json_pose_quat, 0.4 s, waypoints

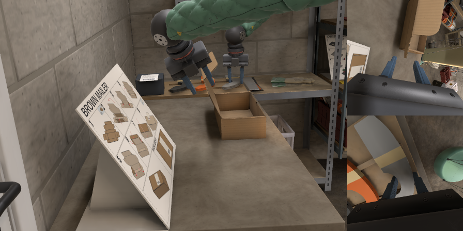R 594 -502 34, 0 0 -100, -98 22 0, 41. L 784 164 197, -38 -43 -82, -91 3 41, 45. Base. Camera 837 1195 463, 3 -95 -32, -100 -1 -6
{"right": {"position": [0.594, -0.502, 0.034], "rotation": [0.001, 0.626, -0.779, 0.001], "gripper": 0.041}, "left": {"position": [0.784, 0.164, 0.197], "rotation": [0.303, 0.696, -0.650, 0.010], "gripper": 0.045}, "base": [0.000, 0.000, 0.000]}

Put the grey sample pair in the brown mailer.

{"right": {"position": [0.594, -0.501, 0.056], "rotation": [0.001, 0.627, -0.779, 0.000], "gripper": 0.031}, "left": {"position": [0.784, 0.164, 0.198]}}
